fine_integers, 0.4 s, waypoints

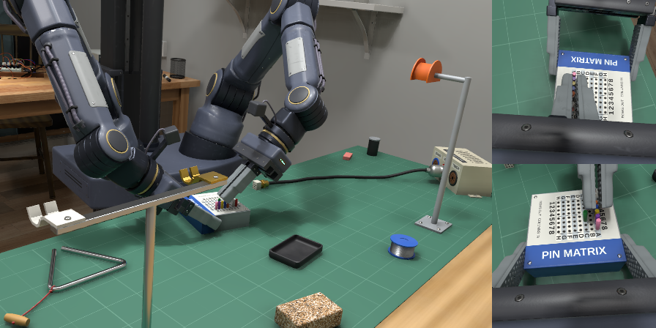R 459 -157 25, 11 81 -57, 99 -14 0, 100. L 491 -122 63, -10 -70 -71, -99 13 0, 4. Camera 1162 -659 410, -72 62 -32, 62 78 10
45942,-15742,2491,-17721,-15425,-9234,9976,49139,-12249,6284,16246,-18570,6677,387

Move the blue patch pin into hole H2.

45932,-15723,2317,-17730,-15418,-9245,8973,49144,-12298,6960,16246,-18572,6692,0
